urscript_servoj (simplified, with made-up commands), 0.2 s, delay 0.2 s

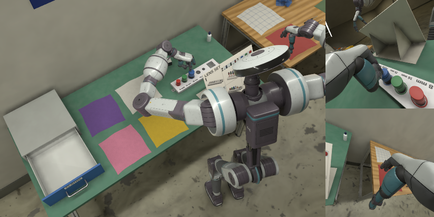R joints 70 107 -50 131 71 -53 47, 518 -502 282, 0 0 -100, 99 -15 0, 119, tips 21 -14 152, 30 130 154, 6 130 155. L joints 73 41 -52 88 112 -83 -71, 652 114 100, -16 -25 -95, 28 92 -29, 0, tips 30 -54 100, 26 -60 154, 8 -55 93. Torso joints 474. Base. Camera -620 606 1742, 52 -11 -85, -28 -96 -5
right: servoj([1.2161, 1.8632, -0.8683, 2.2831, 1.2328, -0.9183, 0.8222])
right: rq_move(0)
right: set_thumb([0.021, -0.014, 0.152])
right: set_index([0.030, 0.130, 0.154])
right: set_middle([0.006, 0.130, 0.155])
left: servoj([1.2696, 0.7074, -0.9075, 1.5423, 1.9529, -1.4440, -1.2320])
left: rq_move(255)
left: set_thumb([0.030, -0.054, 0.100])
left: set_index([0.026, -0.060, 0.154])
left: set_middle([0.008, -0.055, 0.093])
set_torso([0.474])
set_base([0.000, 0.000, 0.0000])

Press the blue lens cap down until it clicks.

right: servoj([1.2151, 1.8625, -0.8696, 2.2830, 1.2312, -0.9178, 0.8229])
left: servoj([1.2747, 0.7115, -0.9250, 1.5383, 1.9607, -1.4333, -1.2410])
left: set_thumb([0.030, -0.055, 0.100])
left: set_index([0.026, -0.059, 0.154])
left: set_middle([0.008, -0.054, 0.093])
